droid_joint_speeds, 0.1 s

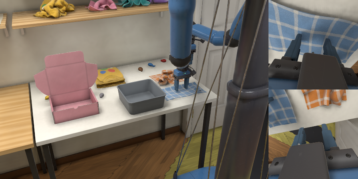R joints -11 18 77 0 -95 -77, 536 -127 910, 0 0 -100, 100 -3 0, 42. L joints -35 9 70 0 -79 37, 406 -9 806, 0 1 -100, 4 -100 -1, 57. Torso joints 817. Base. Camera -831 763 1584, 82 -31 -48, -37 -93 -3

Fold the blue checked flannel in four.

[0.00, 0.01, -0.02, 0.00, 0.01, 0.00, 0.55, 0.00, 0.02, -0.08, 0.00, 0.05, 0.00, 0.40, 0.000, 0.000, 0.000, 0.00]
